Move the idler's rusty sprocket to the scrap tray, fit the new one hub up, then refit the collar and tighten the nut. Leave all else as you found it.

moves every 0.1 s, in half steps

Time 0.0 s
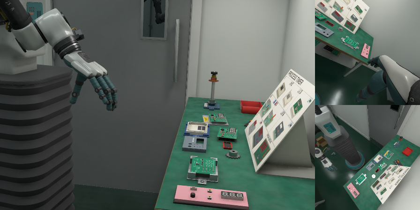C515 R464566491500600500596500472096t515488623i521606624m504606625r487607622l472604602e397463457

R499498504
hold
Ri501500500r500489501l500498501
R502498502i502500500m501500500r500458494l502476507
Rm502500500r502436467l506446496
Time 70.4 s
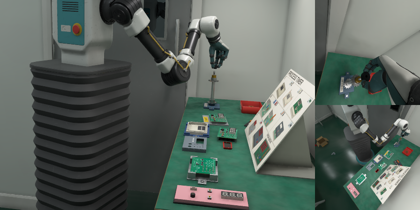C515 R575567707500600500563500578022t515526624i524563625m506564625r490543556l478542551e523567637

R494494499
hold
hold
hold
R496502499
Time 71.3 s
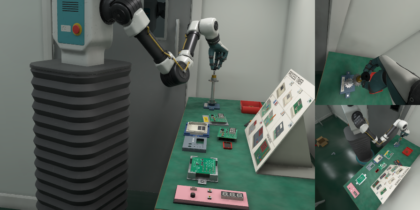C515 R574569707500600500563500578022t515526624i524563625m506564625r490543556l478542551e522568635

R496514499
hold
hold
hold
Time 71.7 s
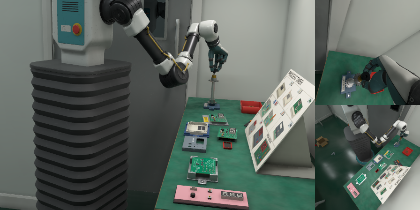C515 R574572707500600500563500578022t515526624i524563625m506564625r490543556l478542551e521569635

R498502500500514500500
R498508500500526500500
R496512501500536500500
R496510499500542498500
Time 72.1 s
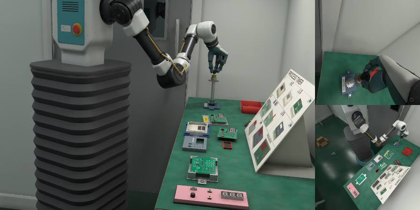C515 R574573707500600500573500569022t515526624i524563625m506564625r490543556l478542551e518571637

R496504499500566498500
R498500500500594500500
R498500500498612502500
R496500499498618502500
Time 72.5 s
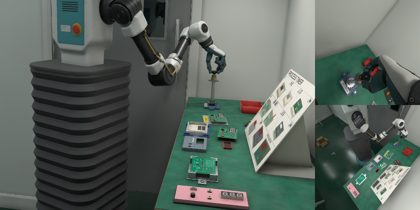C515 R574574707500600501598500522022t515526624i524563625m506564625r490543556l478542551e508571651

R496500499498618500500
R496500499498612500500
R496498501498576500500
R496498501498536500500
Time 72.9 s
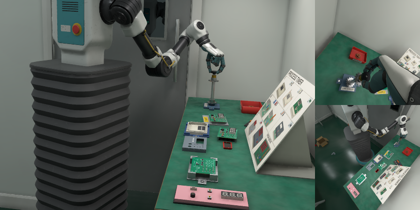C515 R574574707500600500589500455022t514526624i524563625m506565625r490543556l478542551e505564665

hold
Rt504521494i498490497
hold
R510498502500496500500t502511498i499495499m500494498
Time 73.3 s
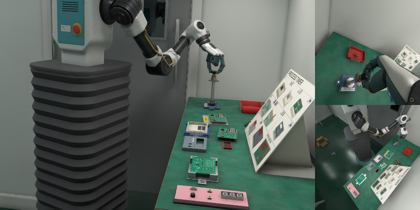C515 R574574707500600500588499452022t514526624i524563625m506565625r490543556l478542551e505563666

R534498505500486500500t499500500i500499500m500499500
R555498503502476500500t500498500i500503500m500503500
R562496496500472500500t501499499i501507500m500506500
R555498483500472500500t501498499i500514500m500513500r500499502l500499501
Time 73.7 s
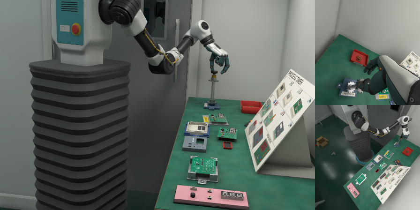C515 R581574708499600500593501464035t516515625i524564625m506567625r490543556l478542551e510562664

R537496469500470498500i500512500m500510500r500496503l501498505
R512496462500470498500r500499505l500499503
R487494465500470498500t494499499r500499503l501499506
R466496479500470500500t493497500r500501505l500499504
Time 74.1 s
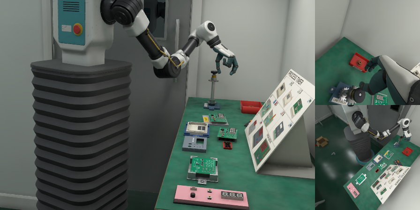C515 R587574703500600500598500479042t519519624i524576625m506576625r490541560l478540555e514565656

R452498494500470500500t494494500
R452498515500470500500t496492501r500501503l500499502
R459500532500470500500t500491501r500500502
R477498544500470500500t502492501l501500501
